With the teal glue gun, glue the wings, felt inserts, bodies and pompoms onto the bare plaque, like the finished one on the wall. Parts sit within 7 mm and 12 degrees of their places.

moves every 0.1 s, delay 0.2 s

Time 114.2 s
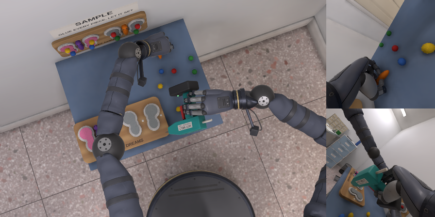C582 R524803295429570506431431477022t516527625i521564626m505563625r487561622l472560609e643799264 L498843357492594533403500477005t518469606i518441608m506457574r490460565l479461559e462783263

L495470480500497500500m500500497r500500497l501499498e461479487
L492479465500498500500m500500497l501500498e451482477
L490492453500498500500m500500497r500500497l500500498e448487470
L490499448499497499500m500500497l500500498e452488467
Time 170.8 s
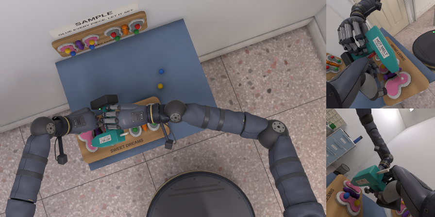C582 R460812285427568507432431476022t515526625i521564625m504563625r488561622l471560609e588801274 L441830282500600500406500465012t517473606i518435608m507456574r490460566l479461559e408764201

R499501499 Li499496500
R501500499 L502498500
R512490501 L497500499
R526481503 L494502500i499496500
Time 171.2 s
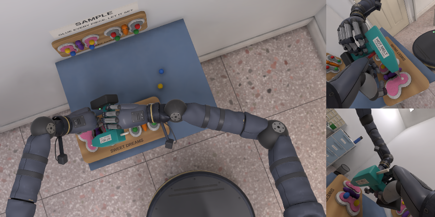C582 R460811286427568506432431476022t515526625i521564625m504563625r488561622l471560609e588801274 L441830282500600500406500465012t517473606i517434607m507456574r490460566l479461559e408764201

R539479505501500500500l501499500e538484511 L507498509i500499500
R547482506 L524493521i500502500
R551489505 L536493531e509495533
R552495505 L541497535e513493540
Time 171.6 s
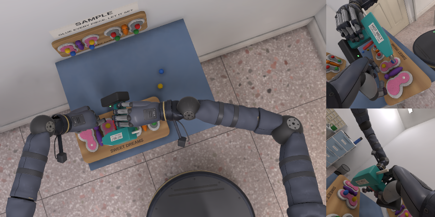C582 R475804287428569507432431475022t515526625i521564625m504563625r488561622l472560609e603796278 L444829287500600500406500466014t517473606i517431608m507456574r490460566l479461559e409765206

R552498504500500500500 L542499535
R551499504 L542499535
R551498503e543505484 L542499535
R551499503e541504482 L542500535
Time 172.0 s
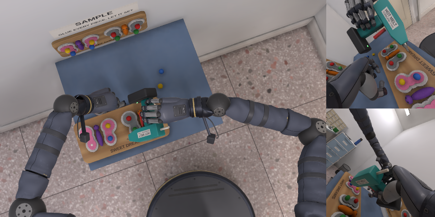C582 R497803290428569507432431475022t515526625i521564625m504563625r488561622l472560609e623798274 L462828302500600499406500466013t517473606i517433608m507456574r490460566l479461559e415763224

R547499503e537504481 L542500536
R540500503500500500500e530503482 L542499536
R524499502 L541499535
R508499500 L541501534e537503536
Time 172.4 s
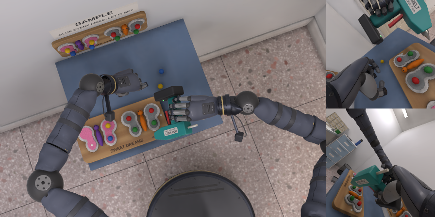C582 R517803291428569508432431476022t515526625i521564625m504563625r488561622l472560609e639800266 L480829318500600499406500466013t517473606i517433608m507456574r490460566l479461559e427763242

L539510533e540507533
L534519530e539513528
L524526520e530518519
L513526511e519517510
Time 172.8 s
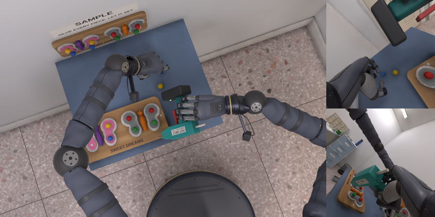C582 R518803291428569507432431476022t515526625i521564625m504563625r488561622l472560609e640800265 L497833333500600499406500466013t517473606i517433608m507456574r490460566l479461559e445767257

L505516504
hold
hold
hold
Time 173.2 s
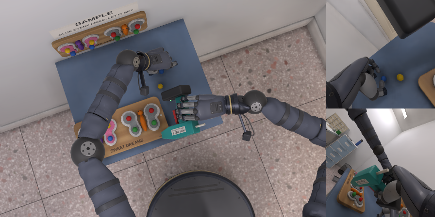C582 R518803291428569507432431476022t515526625i521564625m504563625r488561622l472560609e640800265 L501840336500600500406500466013t517473606i517433608m507456574r490460566l479461559e450772259

hold
hold
L499507500
L499513500t501497500i501504500
L500511500t501496500i501505500
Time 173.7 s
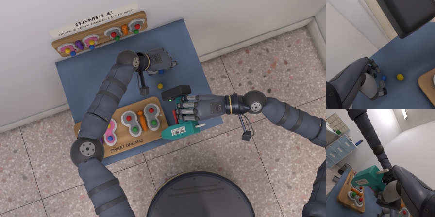C582 R518803291428569507432431476022t515526625i521564625m504563625r488561622l472560609e640800265 L501841336500600500406500466013t517473606i517433608m507456574r490460566l479461559e450772259

L501505500i501505500
R501498499 Lt500497500i500505500
Li500505500
L500499499t500498500i501505500
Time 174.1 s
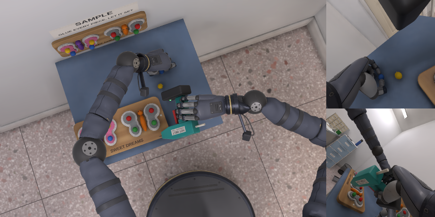C582 R518803291428569507432431476022t515526625i521564625m504563625r488561622l472560609e640800265 L501844336500600500406500466006t518469606i518438608m507456574r490460566l479461559e451774260

Lt500502500i500501500
Rt500534487l500499500 L500498500t500499498i500502498m500500499r500500499l500500499
L500492500t500497497i500503497m500500497r500500497l500500497
L500483499l501500497
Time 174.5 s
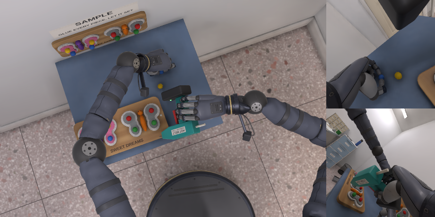C582 R519803291428569507432431476022t515526625i521564625m504563625r488561622l472560609e640800265 L501844336500600500406500466005t518469607i518441608m507456574r490460566l479461559e451774259

L497471496t501496499i501504499m500500497r500500497
L493464492i501505498m500500497r500500497l501499498e485477493
L484471482t500497499m500500497l500500498e474477485
R499499499 L474483471t500496499i501505498m500500497r499500497l500500498
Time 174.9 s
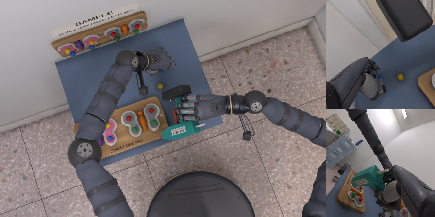C582 R519803292428569507432431476022t516526625i521564625m504563625r488561622l472560609e640800265 L499833334500600500406500466003t518467606i519441608m507456570r491460562l479461556e446768258

R491499499 L468493465m500500497r499500497l500500498
R482498500 L467496464
R479498500 L467500464t500496498i500505498m500500497r500499497l500499498e467495466
R479499500 L468500464e470495465
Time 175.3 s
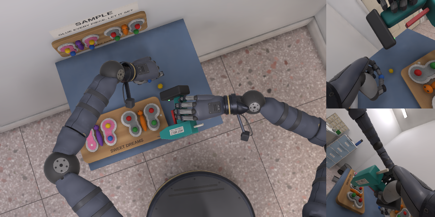C582 R515803291428569507432431476022t516526625i521564625m504563625r488561622l472560609e637800267 L487828320500600500406500466002t518467606i519442608m507456567r490460559l479460553e430763245

R480499500 L468500464m500500497l500499498e473498465
R480498499 L468500464e475501463
R480498499 L467499464t500496498m500499498r500499499l500499499e477502461
R480498499 L467499464e480502461
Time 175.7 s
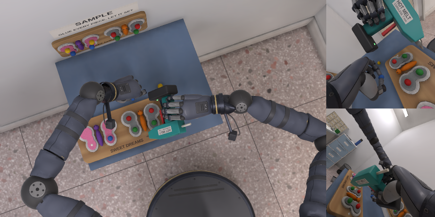C582 R505803292428569507432431476022t516526625i521564625m504563625r488561622l472560609e630799271 L472829305500600500406500466002t518466606i518442608m507456564r490459557l478459551e418762229

R480499500 L467499464e483502461
R480499500 L468500464r500498499e486501461
R480498500 L468500464
R479498499 L468501464
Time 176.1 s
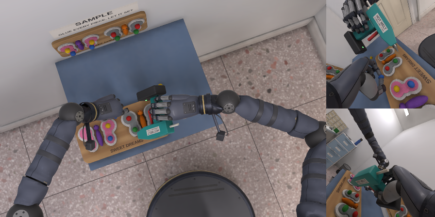C582 R496803292428569507432431476022t516526625i521564625m504563625r488561622l472560609e622799274 L458828289500600500406500466002t518466606i518442608m507455563r490458556l478458551e410763211

R479498499 L468504465500501500500
R480498500 L469508466
R481498500e482495505 L476515473
R482499500e483495504 L485520482
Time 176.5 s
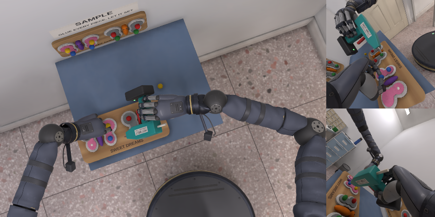C582 R488803291428569507432431476022t516526625i521564625m504563625r488561622l472560609e615798276 L446830275500600501406500466002t518466606i518442608m507455563r490457556l478458551e407764197

R489499500 L493514492
R497499500 L498505498
hold
hold
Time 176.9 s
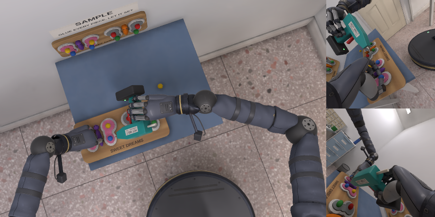C582 R481803292428569507432431476022t516526625i521564625m504563625r488561622l472560609e608797277 L440836269500600500406500466002t518466606i518442608m507455563r490457556l478458551e407765189

hold
hold
L501504500
L502508500t501497499i501504498
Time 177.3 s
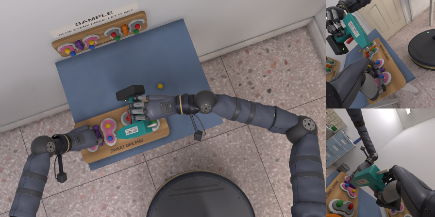C582 R482803292428569507432431476022t516526625i521564625m504563625r488561622l472560609e608797277 L440836269500600500406500466002t518466606i518442608m507455563r490457556l478458551e407765189

L501508500t500499500i500501500
Lt500501500i500499500
Lt500503500i500498500
Lt500504501i500496500
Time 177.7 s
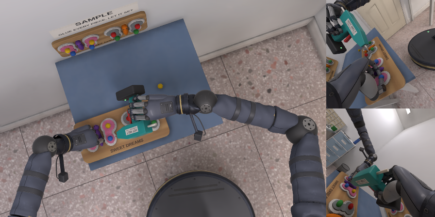C582 R482803292428569507432431476022t516526625i521564625m504563625r488561622l472560609e608797277 L440839269500600500406500467003t518466606i518442608m507455563r490457556l478458551e407766190

Lt500505501i500495500
Rm501493498 Lt500503500i499494500m500501505r500502504l500501504
Lm500501506l500501503
L501498499m500500506r500502507l501502506
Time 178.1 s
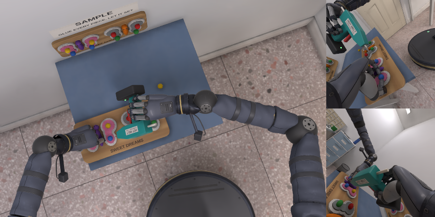C582 R482803292428569507432431476022t516526625i521564625m504563625r488561622l472560609e608797277 L440839269500600500406500467010t518472607i518437608m507456563r490457556l478459551e407766190

L501490500m499500506l500501503
R498499500 L500481502t499501500i500499500m499500506r500500502l500500503
R486499503 L495482514r500500502l500500502
R473500506 L491488528m500500502r500500502
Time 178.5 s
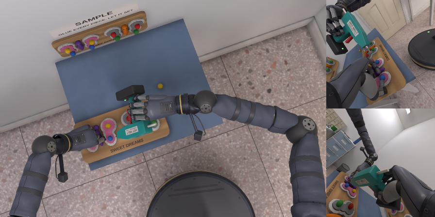C582 R481803292428569507432431476022t516526625i521564625m505563625r488561622l472560609e608797277 L440835269500600500406500466011t518472606i517434608m506456572r490459563l478460557e407765190

R465502508 L488494535
R465504508 L488499536499499500500r500500502l501500501
R467507505e463502496 L489503534e507497536
R469511502e465502494 L491504530
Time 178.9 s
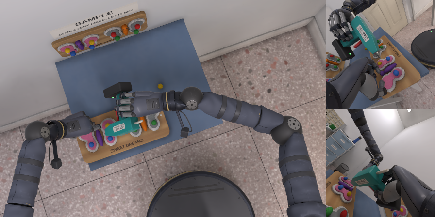C582 R469804295428569507432431476022t516526625i521564625m505563625r488561622l472560609e597798277 L436832281500600500406500466013t517473606i517433608m506456574r490459565l478460558e407765198

R472515499e470501494 L494503519l500501501
R476516497501500500500e476500494 L499501506
R487509497e486499497 L506493501
R497501498e497500499 L512487501
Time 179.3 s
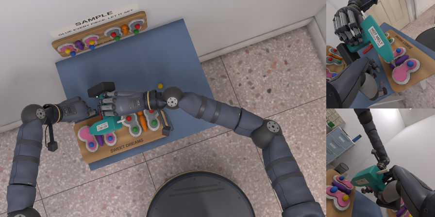C582 R455811295428569507432431475022t516526625i521564625m505563625r488561622l472560609e580799274 L432833292500600499406500466013t517473606i517433608m506456574r490459566l479461560e410764212

Re501500501 L511489501
L508492501
L505495501
Li499497500
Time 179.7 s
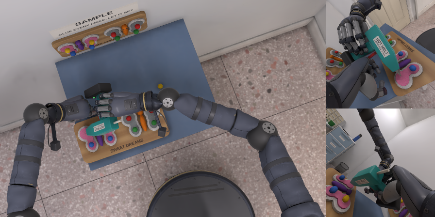C582 R454812295428569507432431475022t516526625i521564625m505563625r488561622l472560609e579799274 L436830292500600499406500465012t517473606i518435608m506456574r490459566l479461560e410763211

Ll500499500
hold
R502499499 L503497500i499496500
R512490501e514491507 L497501498l501500500
